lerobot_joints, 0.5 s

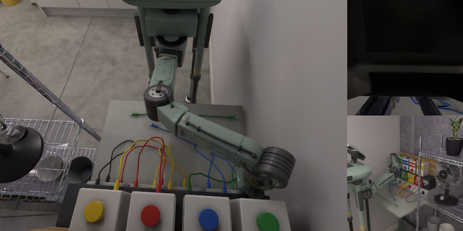R joints 9 110 -84 66 102 -100 58, 791 267 137, 8 0 -100, 1 -100 0, 12. Torso joints 572. Base. Camera 864 55 802, -45 -4 -89, -6 100 -2
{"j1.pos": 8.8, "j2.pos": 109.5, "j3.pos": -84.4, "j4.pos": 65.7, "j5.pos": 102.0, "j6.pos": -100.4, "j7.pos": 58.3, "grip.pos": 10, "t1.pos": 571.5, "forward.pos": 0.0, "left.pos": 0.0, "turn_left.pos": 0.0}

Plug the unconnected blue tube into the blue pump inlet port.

{"j1.pos": 8.8, "j2.pos": 109.5, "j3.pos": -84.4, "j4.pos": 65.7, "j5.pos": 102.0, "j6.pos": -100.4, "j7.pos": 58.3, "grip.pos": 18, "t1.pos": 571.5, "forward.pos": 0.0, "left.pos": 0.0, "turn_left.pos": 0.0}
